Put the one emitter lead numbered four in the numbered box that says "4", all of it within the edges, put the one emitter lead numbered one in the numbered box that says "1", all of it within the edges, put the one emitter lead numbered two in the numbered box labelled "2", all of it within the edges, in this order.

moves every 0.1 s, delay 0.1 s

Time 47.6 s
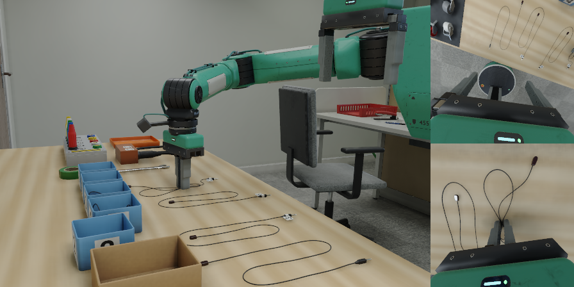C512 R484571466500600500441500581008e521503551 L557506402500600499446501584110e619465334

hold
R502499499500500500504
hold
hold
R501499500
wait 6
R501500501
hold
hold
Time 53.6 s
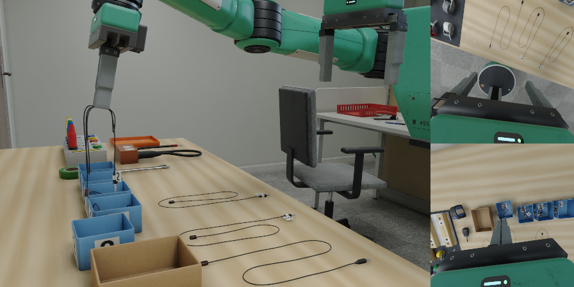C512 R463515384485598487457505590000e526478466 L557506402500600499446501584110e619465334

hold
hold
hold
hold
hold
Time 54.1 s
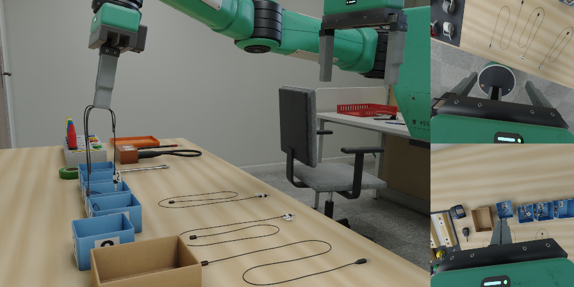C512 R463515384485598487457505590000e526478466 L557506402500600499446501584110e619465334

hold
R501510503500499500500
R501521505501497500500e497510502
R501528505e497513506
R501528504
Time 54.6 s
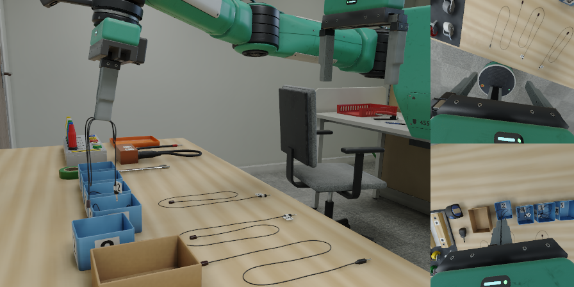C512 R463523385485598488455504589000e524481468 L557506402500600499446501584110e619465334

R501527505
R502525504
R501520505
R501513504
R502506502
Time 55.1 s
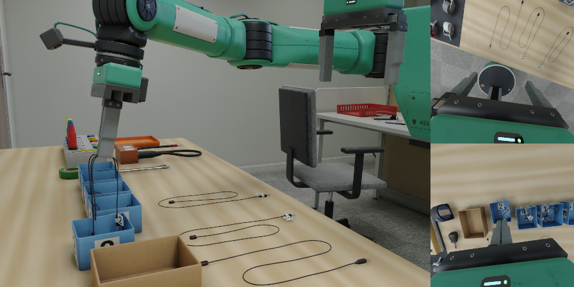C512 R462535387485598488455504589000e522488472 L557506402500600499446501584110e619465334

hold
R502498501
hold
hold
hold
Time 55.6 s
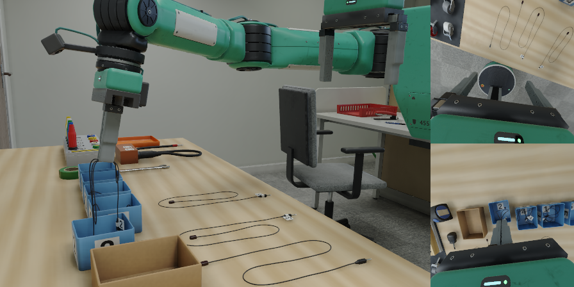C512 R463535387485598488455504589000e522488472 L557506402500600499446501584110e619465334

hold
hold
hold
R503506503
R505513504
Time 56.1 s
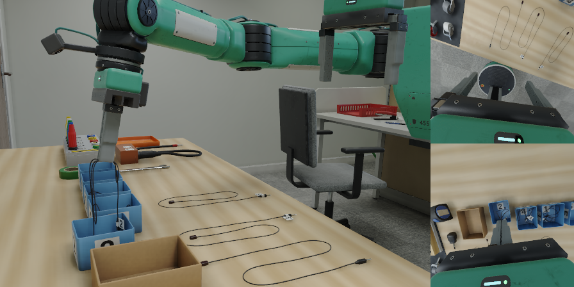C512 R463536387485598488455504589000e521489473 L557506402500600499446500584110e619465334

R505516499
R504514490
R502512484
R500513484
R497514487
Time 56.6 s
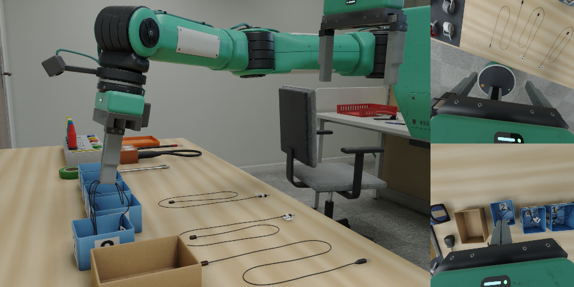C512 R463544382486598488455504589000e525493466 L557506402500600499446501584110e619465334

R493515490
R494514495
R497515500
R498515506
R499516509
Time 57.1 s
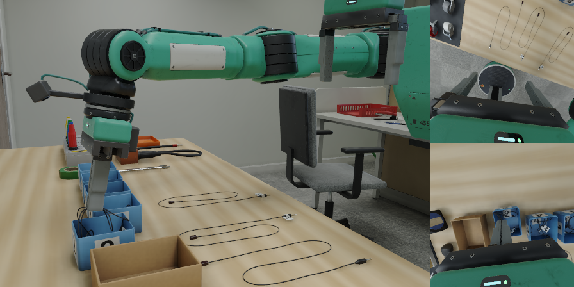C512 R460553379486598488455505589000e532496454 L557506402500600500446500584110e619465334

R500516512
R503517512
R506517511
R508518507
R509516503e498508505
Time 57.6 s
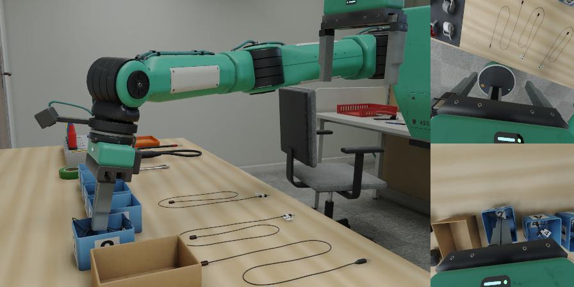C512 R461562383485598488455504589000e526502464 L557506402500600499446501584110e619465334

R508514502
R505509502
R503505501
R502501500
hold
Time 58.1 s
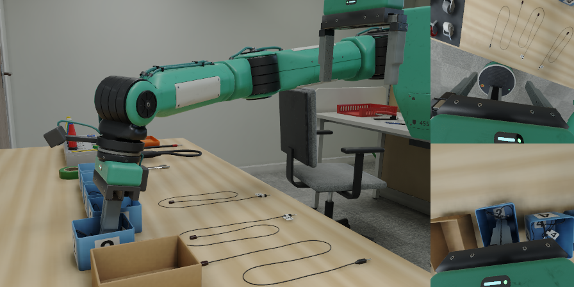C512 R462567384485598488455504589000e526504466 L557506402500600499446501584110e619465334

hold
hold
hold
hold
hold
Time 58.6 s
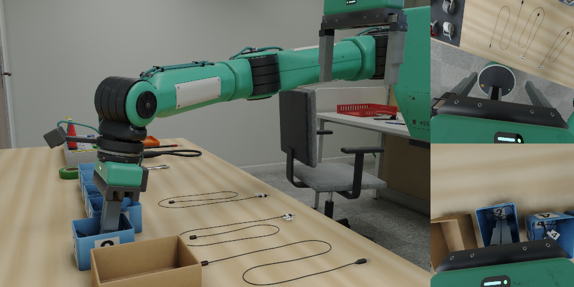C512 R462567383485598488455504589000e526504466 L557506402500600499446501584110e619465334

hold
hold
hold
R502498501500500500512
hold
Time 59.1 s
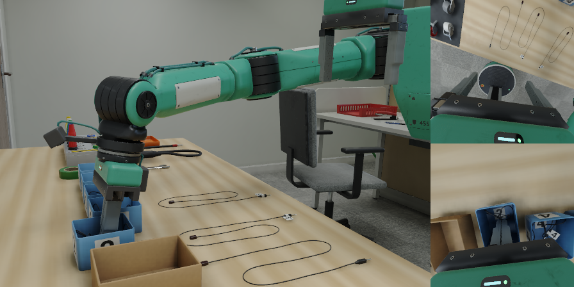C512 R462567383485598488455504589009e526504466 L557506402500600499446501584110e619465334

hold
hold
hold
R501496502
R501492502
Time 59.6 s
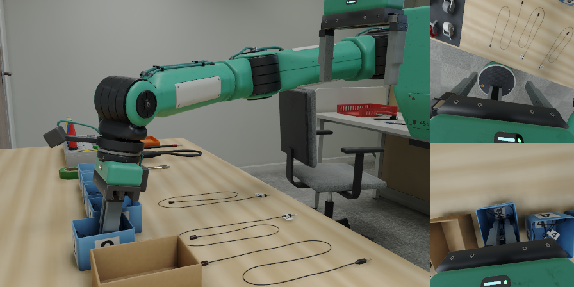C512 R462567383486598488455504589012e526504466 L557506402500600499446501584110e619465334

R501485501
R502479501
R502472501
R501465501500500500540
R500461500500500500540
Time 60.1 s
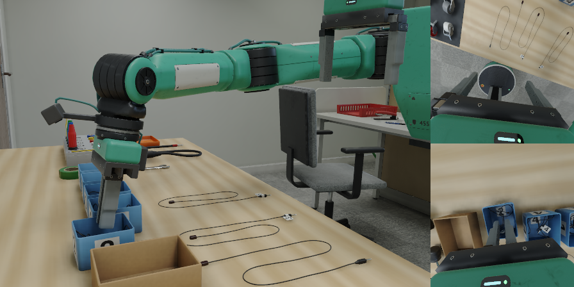C512 R462555383485598488455504589012e525498467 L557506402500600499446501584110e619465334

R500460500500500500540
R501459500500500500536
R501459501
R501461501e507478491
R501463500
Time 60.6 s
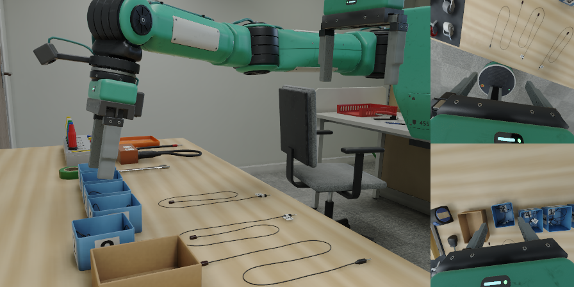C512 R461535383485598488455505589070e525488465 L557506402500600499446501584110e619465334

R501470500
R501479501
R501490502
hold
hold
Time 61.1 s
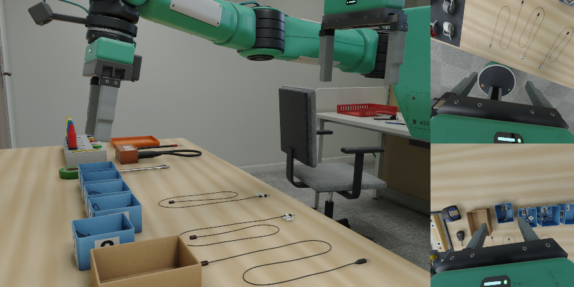C512 R461526383486598488455504589070e527483462 L557506402500600499446501584110e619465334

hold
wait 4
R503499502
hold
hold
hold
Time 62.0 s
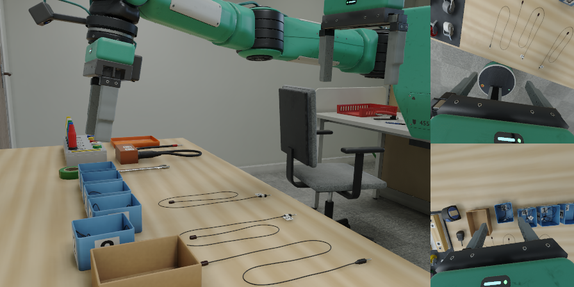C512 R461526383485598488455504589070e527483463 L557506402500600499446501584110e619465334

hold
hold
hold
hold
hold
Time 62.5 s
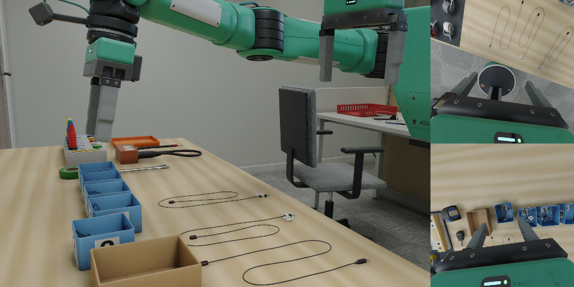C512 R461526383485598488455504589070e527483463 L557506402500600499446501584110e619465334

hold
hold
hold
hold
hold
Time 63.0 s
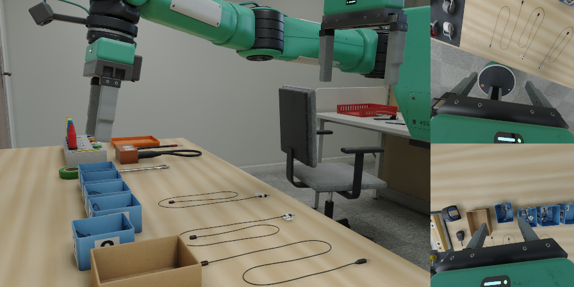C512 R461526383485598488455504589070e527483463 L557506402500600499446501584110e619465334

done
